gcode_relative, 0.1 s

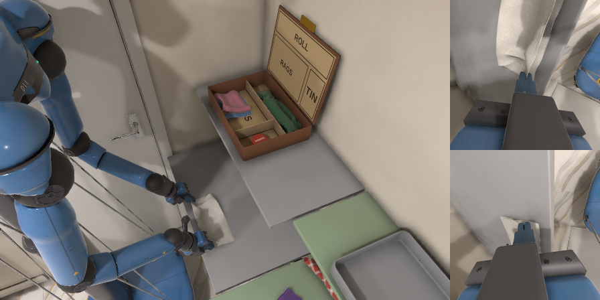R 374 -144 28, 54 7 -84, -84 2 -54, 2. L 369 88 26, 55 -5 -84, -84 -6 -55, 2. Base. Camera 303 -669 1196, 20 63 -75, 93 -36 -5

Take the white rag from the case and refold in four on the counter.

T1 G91 G1 X0.3 Y0.0 Z-0.4 A0.0 B0.0 C0.0 S21.7
T2 G91 G1 X0.1 Y0.0 Z0.4 A0.0 B0.0 C0.0 S21.6
